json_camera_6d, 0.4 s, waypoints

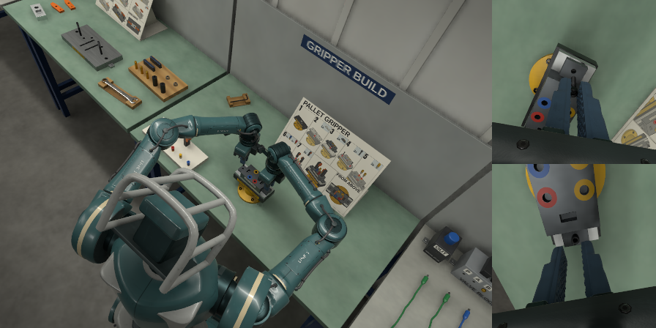R 87 80 1326, -10 56 82, 67 -57 47, 18. L -7 -18 1356, -12 56 82, 51 -68 53, 9. Base. Camera 1253, 11 -56 -82
{"right": {"position": [0.087, 0.080, 1.326], "rotation": [-0.738, -0.595, 0.318, 0.667, -0.574, 0.474], "gripper": 0.018}, "left": {"position": [-0.007, -0.018, 1.356], "rotation": [-0.853, -0.481, 0.205, 0.509, -0.676, 0.533], "gripper": 0.009}, "base": [0.000, 0.000, 0.000]}

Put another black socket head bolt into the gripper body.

{"right": {"position": [0.087, 0.079, 1.326], "rotation": [-0.738, -0.596, 0.317, 0.668, -0.577, 0.470], "gripper": 0.018}, "left": {"position": [-0.009, -0.013, 1.363], "rotation": [-0.848, -0.487, 0.210, 0.517, -0.671, 0.531], "gripper": 0.000}, "base": [0.000, 0.000, 0.001]}
